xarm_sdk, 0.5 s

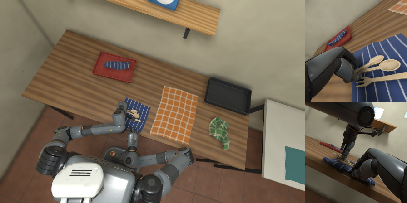R 352 -16 26, 61 34 -71, 75 3 66, 0, tips 15 38 125, 24 50 125, 6 50 125, -14 42 56. L 479 71 33, 0 -1 -100, -95 -30 0, 22, tips 17 -28 124, 25 -66 125, 6 -66 125, -13 -40 66. Base. Camera 201 -104 1146, 35 0 -94, 30 -95 11
right.set_servo_cartesian([352.5, -16.4, 26.0, 137.3, -13.7, 104.6])
right.set_gripper_position(0)
right.move_thumb(15.4, 37.7, 124.8)
right.move_index(23.7, 50.0, 124.7)
right.move_middle(5.6, 50.1, 124.7)
right.move_ring(-13.5, 42.5, 56.3)
left.set_servo_cartesian([479.1, 70.7, 32.9, 179.9, -0.5, -72.5])
left.set_gripper_position(193)
left.move_thumb(16.8, -27.9, 123.9)
left.move_index(25.2, -66.1, 124.8)
left.move_middle(5.6, -66.2, 125.0)
left.move_ring(-13.1, -40.2, 66.5)
base.move(0.0, 0.0, 0.0)

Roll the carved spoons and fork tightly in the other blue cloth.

right.set_servo_cartesian([351.8, -17.2, 22.4, 132.0, -14.9, 107.9])
right.move_thumb(17.2, 51.0, 120.9)
right.move_index(22.9, 44.4, 122.5)
right.move_middle(5.6, 46.0, 122.5)
right.move_ring(-13.4, 42.4, 56.6)
left.set_servo_cartesian([479.2, 70.4, 23.8, 179.9, -0.5, -72.6])
left.set_gripper_position(194)
left.move_thumb(16.1, -27.6, 123.3)
left.move_index(25.3, -66.1, 124.8)
left.move_middle(5.6, -66.2, 125.3)
left.move_ring(-13.1, -39.6, 66.6)
base.move(0.2, 0.0, 0.0)
